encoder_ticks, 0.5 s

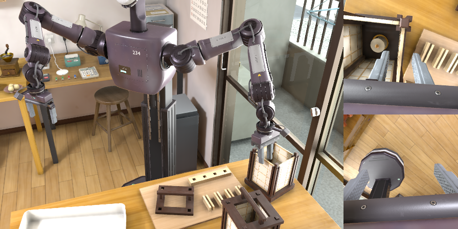R joints -42 134 43 112 -70 25 147, 451 -255 1077, 0 0 -100, 0 -100 0, 110. L joints 46 126 -78 106 -52 9 -40, 206 646 982, 8 15 -99, 88 -48 0, 38. Torso joints 781. Base. Camera 1355 784 1879, -76 -37 -53, -43 90 -1
1571,3569,2537,3326,1251,2337,3722,110,2569,3485,1163,3259,1458,2150,1597,38,781,0,0,2048

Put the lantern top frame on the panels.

1570,3570,2538,3325,1252,2338,3723,110,2581,3446,1291,3331,1328,2170,1873,38,781,0,0,2048
